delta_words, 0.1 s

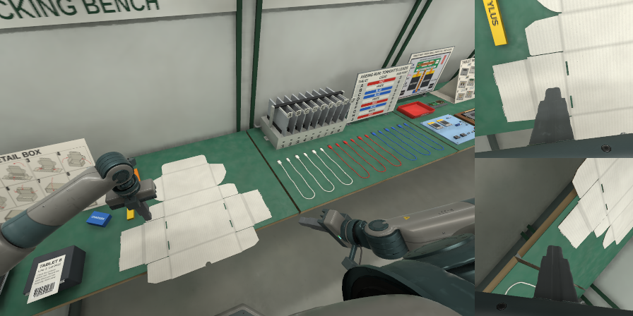R 234 651 315, -44 73 52, -70 -64 31, 0. L -320 641 331, 0 100 0, 94 0 34, 0. Base. Camera 772, 0 72 69, 100 0 0

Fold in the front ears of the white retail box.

R left 32 down 11 away 9 tipnear 14 cw 27 tipleft 12 open 1 L left 4 down 18 near 30 tipaway 0 open 1 B500500500
